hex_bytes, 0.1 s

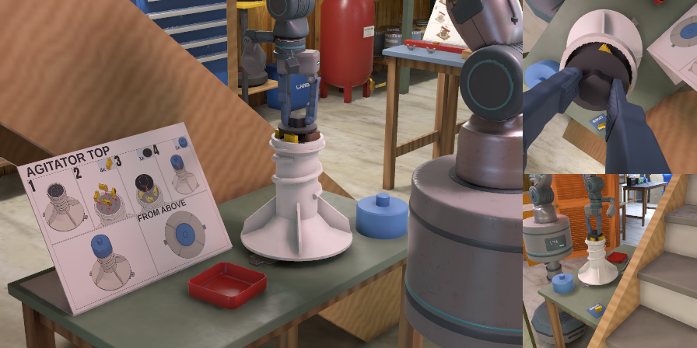R 58 484 1713, 0 100 0, -97 0 26, 35. Base. Camera 778, 0 34 94, 100 0 0

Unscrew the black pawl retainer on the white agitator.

83C7FD7FF7FF800521FFF800800800
